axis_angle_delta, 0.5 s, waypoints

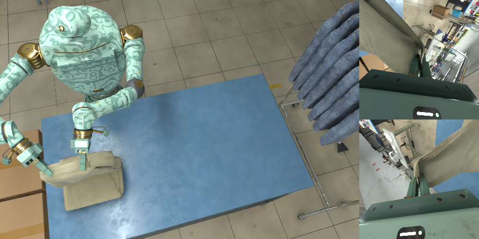R 672 -205 420, 70 46 -54, -59 -4 -80, 6. L 682 -81 416, 76 -27 -60, 62 0 78, 6. Base. Camera 1048 144 1497, -39 16 -91, 28 96 6

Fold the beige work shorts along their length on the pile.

right position: 1.9 -0.2 -0.3; rotation: 0.20 -0.98 0.00 6.3
left position: 1.9 -0.2 0.1; rotation: 0.22 -0.98 0.05 6.7; gripper: 0.6
